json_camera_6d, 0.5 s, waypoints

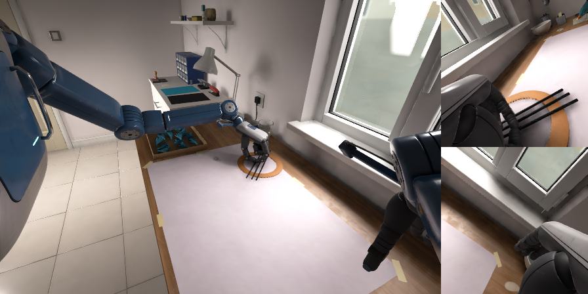R 354 196 428, -1 86 50, 91 -20 36, 136, tips 21 -15 175, 30 148 177, 6 149 178, -18 150 173, -40 147 146. L 168 72 996, 13 95 28, -89 -1 45, 0, tips 24 -55 155, 26 -74 158, 10 -63 96, -14 -59 85, -30 -57 77. Camera 566, 0 -86 -50
{"right": {"position": [0.354, 0.196, 0.428], "rotation": [-0.408, -0.461, 0.788, 0.913, -0.200, 0.356], "gripper": 0.136, "thumb": [0.021, -0.015, 0.175], "index": [0.030, 0.148, 0.177], "middle": [0.006, 0.149, 0.178], "ring": [-0.018, 0.150, 0.173], "little": [-0.040, 0.147, 0.146]}, "left": {"position": [0.168, 0.072, 0.996], "rotation": [-0.431, 0.305, -0.849, -0.893, -0.010, 0.450], "gripper": 0.000, "thumb": [0.024, -0.055, 0.155], "index": [0.026, -0.074, 0.158], "middle": [0.010, -0.063, 0.096], "ring": [-0.014, -0.059, 0.085], "little": [-0.030, -0.057, 0.077]}}

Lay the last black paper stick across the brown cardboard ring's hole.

{"right": {"position": [0.354, 0.196, 0.428], "rotation": [-0.408, -0.460, 0.788, 0.913, -0.200, 0.355], "gripper": 0.136, "thumb": [0.021, -0.015, 0.175], "index": [0.030, 0.148, 0.177], "middle": [0.006, 0.149, 0.178], "ring": [-0.018, 0.150, 0.173], "little": [-0.040, 0.147, 0.146]}, "left": {"position": [0.165, 0.052, 0.981], "rotation": [-0.431, 0.305, -0.849, -0.893, -0.010, 0.450], "gripper": 0.000, "thumb": [0.024, -0.048, 0.155], "index": [0.025, -0.083, 0.157], "middle": [0.009, -0.062, 0.102], "ring": [-0.014, -0.059, 0.088], "little": [-0.030, -0.056, 0.082]}}
